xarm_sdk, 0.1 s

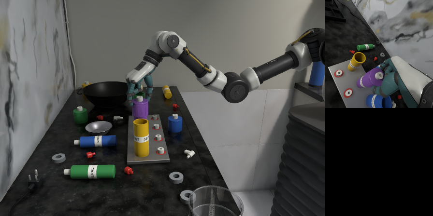R 662 -296 171, 1 0 -100, 96 27 0, 34, tips 13 15 124, 15 82 126, 7 45 63, -10 43 56, -22 42 51. Base. Camera 873 576 503, -30 -88 -37, -95 32 0
arm.set_servo_cartesian([662.2, -296.4, 171.1, 179.7, 0.2, 105.6])
arm.set_gripper_position(298)
arm.move_thumb(12.8, 15.1, 124.2)
arm.move_index(14.8, 82.3, 125.5)
arm.move_middle(6.5, 45.3, 62.7)
arm.move_ring(-9.7, 42.5, 56.2)
arm.move_little(-21.7, 41.6, 51.2)
base.move(0.0, 0.0, 0.0)

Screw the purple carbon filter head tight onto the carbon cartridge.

arm.set_servo_cartesian([661.6, -293.1, 173.2, 179.8, 0.1, 105.9])
arm.set_gripper_position(324)
arm.move_thumb(13.3, 12.5, 124.2)
arm.move_index(15.4, 85.3, 125.6)
arm.move_middle(6.6, 45.0, 63.3)
arm.move_ring(-9.7, 41.5, 56.2)
arm.move_little(-21.1, 40.7, 52.0)
base.move(0.0, 0.1, 0.0)
